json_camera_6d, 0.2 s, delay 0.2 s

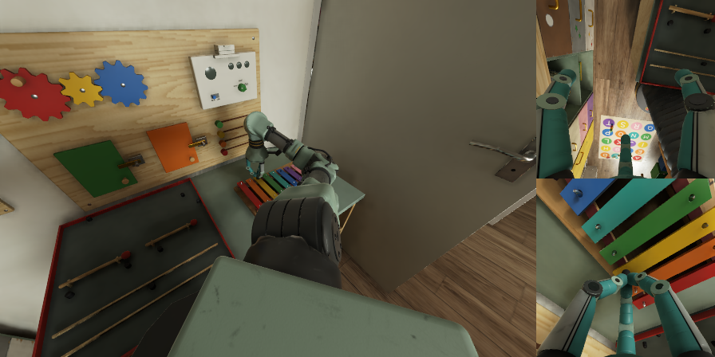R -47 -22 802, -1 74 67, -50 58 -64, 0, tips 0 -5 147, 7 6 148, -7 5 147. L -566 258 160, 0 75 66, 27 -64 72, 142, tips 0 82 147, 71 -41 147, -71 -41 147. Base. Head -75 41. Camera 592, 0 -75 -66
{"right": {"position": [-0.047, -0.022, 0.802], "rotation": [0.865, 0.342, -0.366, -0.501, 0.579, -0.642], "gripper": 0.000, "thumb": [0.000, -0.005, 0.147], "index": [0.007, 0.006, 0.148], "middle": [-0.007, 0.005, 0.147]}, "left": {"position": [-0.566, 0.258, 0.160], "rotation": [-0.964, -0.177, 0.198, 0.266, -0.638, 0.723], "gripper": 0.142, "thumb": [0.000, 0.082, 0.147], "index": [0.071, -0.041, 0.147], "middle": [-0.071, -0.041, 0.147]}, "base": [0.000, 0.000, 0.000], "head": [-1.301, 0.723]}

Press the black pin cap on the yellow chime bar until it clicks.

{"right": {"position": [-0.046, -0.007, 0.811], "rotation": [0.865, 0.338, -0.371, -0.502, 0.571, -0.649], "gripper": 0.000, "thumb": [0.000, 0.003, 0.144], "index": [-0.002, -0.001, 0.142], "middle": [0.000, 0.000, 0.143]}, "left": {"position": [-0.566, 0.258, 0.161], "rotation": [-0.964, -0.176, 0.199, 0.266, -0.636, 0.724], "gripper": 0.142, "thumb": [0.000, 0.082, 0.147], "index": [0.071, -0.041, 0.147], "middle": [-0.071, -0.041, 0.147]}, "base": [0.000, 0.000, 0.000], "head": [-1.299, 0.724]}
